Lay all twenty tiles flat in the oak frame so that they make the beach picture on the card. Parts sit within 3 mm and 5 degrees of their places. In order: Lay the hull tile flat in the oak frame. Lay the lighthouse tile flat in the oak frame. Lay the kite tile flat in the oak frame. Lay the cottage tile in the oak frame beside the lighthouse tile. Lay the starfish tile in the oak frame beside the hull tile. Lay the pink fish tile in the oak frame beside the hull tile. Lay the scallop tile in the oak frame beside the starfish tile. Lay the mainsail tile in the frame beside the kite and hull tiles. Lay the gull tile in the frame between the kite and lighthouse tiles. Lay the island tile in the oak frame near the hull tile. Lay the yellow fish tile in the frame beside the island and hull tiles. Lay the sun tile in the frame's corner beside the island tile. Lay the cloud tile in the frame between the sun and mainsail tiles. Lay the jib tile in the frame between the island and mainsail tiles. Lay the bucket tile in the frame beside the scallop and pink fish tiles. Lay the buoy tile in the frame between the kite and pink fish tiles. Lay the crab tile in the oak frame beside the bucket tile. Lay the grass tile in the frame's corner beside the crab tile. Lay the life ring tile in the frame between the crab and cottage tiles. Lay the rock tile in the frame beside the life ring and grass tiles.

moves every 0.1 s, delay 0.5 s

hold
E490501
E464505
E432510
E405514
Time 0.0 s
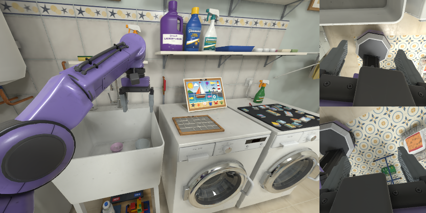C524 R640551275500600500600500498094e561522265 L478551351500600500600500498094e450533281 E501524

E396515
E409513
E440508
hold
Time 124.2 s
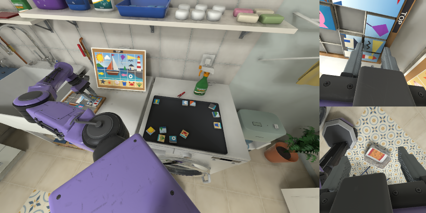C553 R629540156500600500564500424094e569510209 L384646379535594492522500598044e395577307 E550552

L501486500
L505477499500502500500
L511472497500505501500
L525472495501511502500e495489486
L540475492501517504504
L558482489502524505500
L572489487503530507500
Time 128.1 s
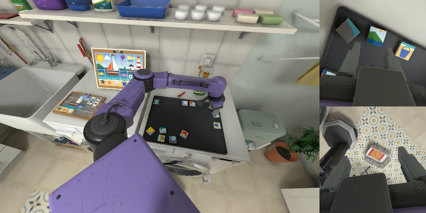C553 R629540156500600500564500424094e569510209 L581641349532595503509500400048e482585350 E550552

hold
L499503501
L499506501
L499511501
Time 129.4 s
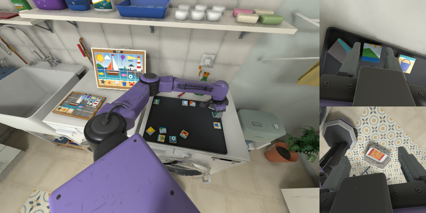C553 R629540156500600500564500424094e569510209 L590647348536593500498501400048e486588348 E550552

L499500500500500500460
L499500500500500500463
hold
hold
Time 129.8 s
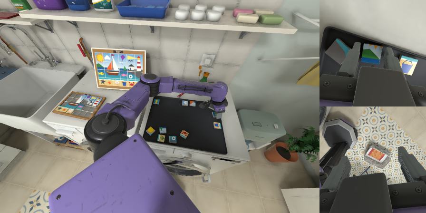C553 R629540156500600500564500424094e569510209 L590649348536593500498500400048e487589348 E550552

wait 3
L500491500
L500482500e499496501
L499471501
L497465501500499500500
L488465503500498500500
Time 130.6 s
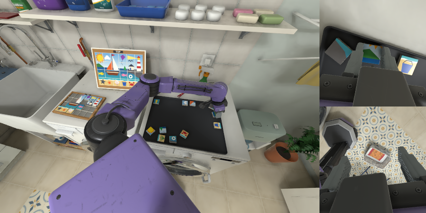C553 R629540156500600500564500424094e569510209 L590649348536593500498500400037e486589348 E550552

L475469505500496501500
L456478510499494501500e458489512
L438486513499492501500e442492512
L423492517499490502500e427494509
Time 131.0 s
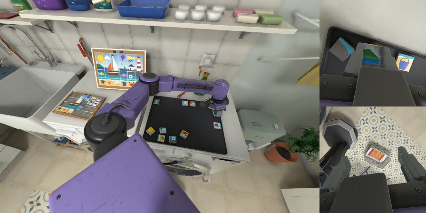C553 R629540156500600500564500424094e569510209 L590644348536593500498500400037e486588348 E550552

L413497519500488502500e417493503
L407499519499487502500
L405501519499487502500
L405501519499487503500
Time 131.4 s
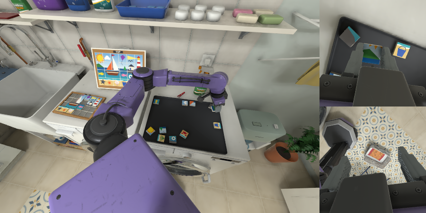C553 R629540156500600500564500424094e569510210 L581634350536593501502501400037e480583351 E550552

L404501519499487503500
L404500519499487503500
L404500519499487502500
L404501519499487502500
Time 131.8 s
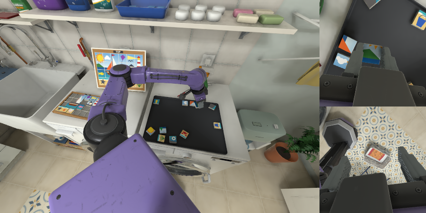C553 R629540156500600500564500424094e569510209 L559633355535594505513501401037e456581352 E550552

L404501520499487502500
L404501520499487503500
L404500520499487503500e454485438
L404500519499486502500
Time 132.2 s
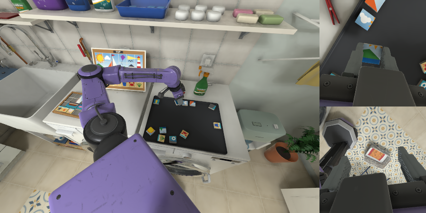C553 R629540156500600500564500424094e569510209 L529633361532594509527500404037e428576344 E550552

L404500519499486502500
L404500518499486502500
L403500518499486502500
L403501516499486501500
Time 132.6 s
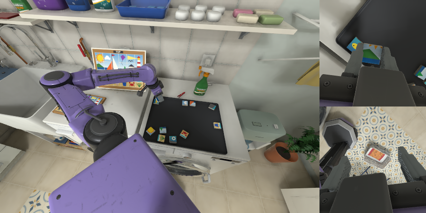C553 R629540156500600500564500424094e569510209 L496633368528595513542500409037e407571327 E550552

L403501515500486501500
L403501514500485501500
L403500512500485501500
L403500510500484500500e496506475
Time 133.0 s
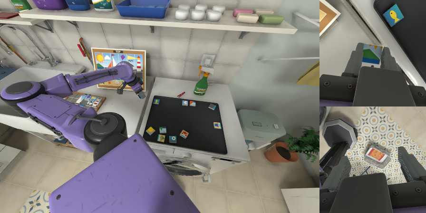C553 R629540156500600500564500424094e569510209 L466633374525596516555500416037e396567308 E550552

L403500509500484500500e497508480
L403501507501483500500e498509486
L403501505501483500500e499509490
Re500500500 L403504503502483500500e499511495
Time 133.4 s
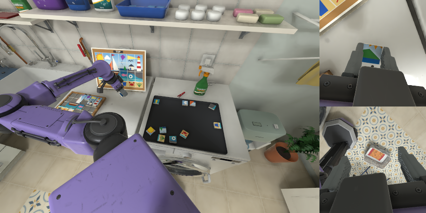C553 R629540156500600500564500424094e569510209 L440633378522596519565500424037e392567293 E550552

L403507501502482500500e499514502
L403511499503482500500
L404515498503481500500
L406517496503481500500
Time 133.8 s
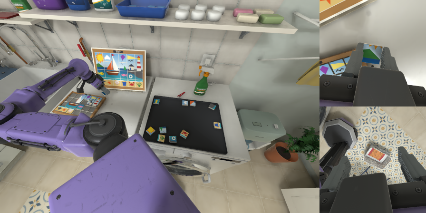C553 R629540156500600500564500424094e569510209 L406633382518596523579499438037e391569286 E550552

L410517496503481500500
L422515495503484500500e507519531
L437512496503486500500e509517530
L458509497502491501500
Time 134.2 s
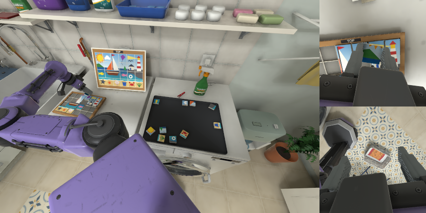C553 R629540156500600500564500424094e569510209 L375636382515595528589499454037e391573286 E550552

L475505498501494501500
L488502500
hold
hold
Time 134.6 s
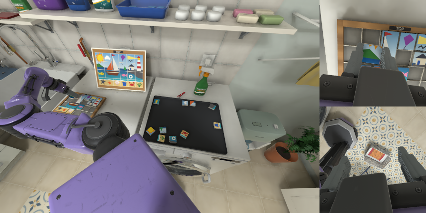C553 R629540156500600500564500424094e569510209 L351640380511594532595499470037e392579294 E550552

hold
hold
L499503500
L499506500
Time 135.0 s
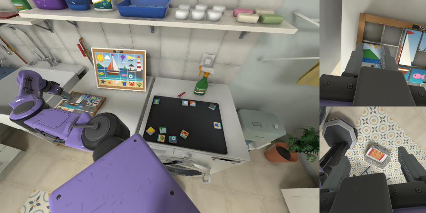C553 R629540156500600500564500424094e569510209 L339643379508593535598500478037e394581300 E550552

L499509500
L499510500
L500509500
L500506500
L500504500
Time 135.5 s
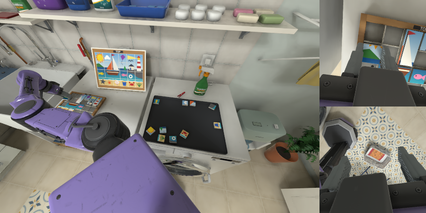C553 R629540156500600500564500424094e569510209 L339643380508593535598500478037e394582301 E550552

hold
hold
L500500500500500500510
L500500500500500500507
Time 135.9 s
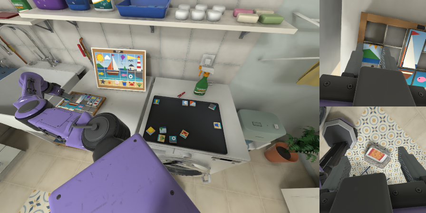C553 R629540156500600500564500424094e569510209 L339646380508593535598500478037e394583302 E550552

hold
hold
hold
hold
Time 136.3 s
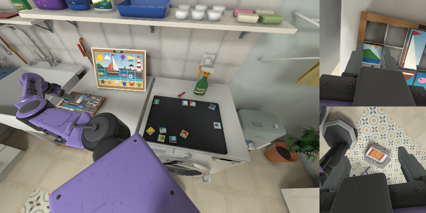C553 R629540156500600500564500424094e569510209 L339647380508593535598500478037e394583303 E550552

L500493500
L501484500
L505475499500501500500
L512470499499503501500
L528470498497508501500
L545474498496513501505e492482471
L564481497494518502500e492483469
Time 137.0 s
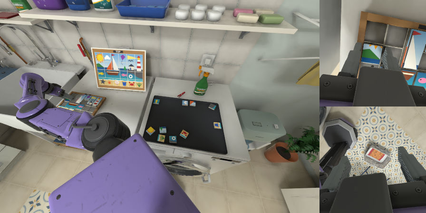C553 R629540156500600500564500424094e569510209 L339647380508593535598500478044e394583303 E550552

L579488496492522503500e495484471
L590494495491525504500
L596498494491527504500
L598500494491527504500
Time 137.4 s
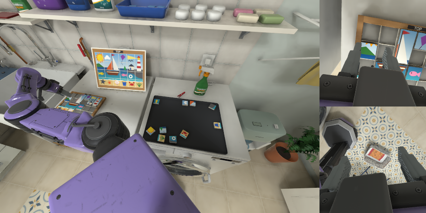C553 R629540156500600500564500424094e569510209 L342638380508594534597501476044e393578298 E550552

L598501494491528505500e501485502
L597501494491528506500
L597501495492528506500
L597501495493528507500
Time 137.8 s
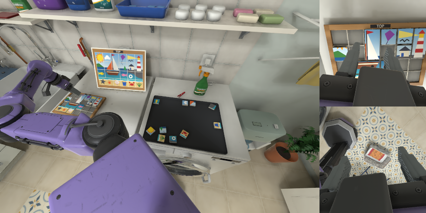C553 R629540156500600500564500424094e569510209 L364633379511596525590502456049e391573288 E550552

L597501496494528507500
L596501496494528508500
L596502496495528509500e516499552
L595505496495527509500e520504557
